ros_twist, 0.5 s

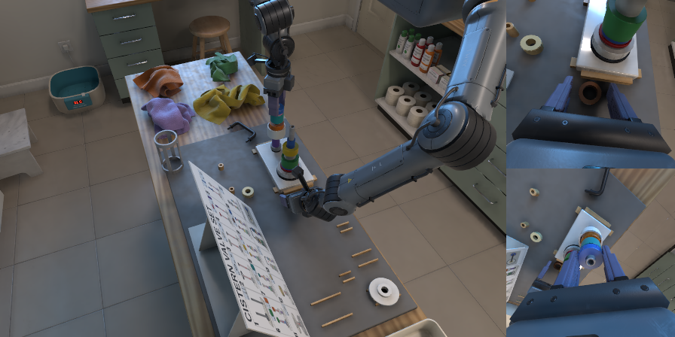R 370 -53 988, 0 0 -100, -71 -71 0, 41. L 398 157 812, 0 -73 -68, -100 1 0, 62. Base. Camera 741 789 1697, -22 -65 -73, -94 35 -2

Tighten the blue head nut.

right_twist: {linear: {x: 0.001, y: 0.001, z: -0.001}, angular: {x: 0.00, y: 0.00, z: -2.03}}
right_gripper: {position: 0.031}
left_twist: {linear: {x: 0.000, y: 0.000, z: 0.000}, angular: {x: 0.00, y: 0.00, z: 0.00}}
left_gripper: {position: 0.062}
cmd_vel: {linear: {x: 0.000, y: 0.000}, angular: {z: 0.000}}
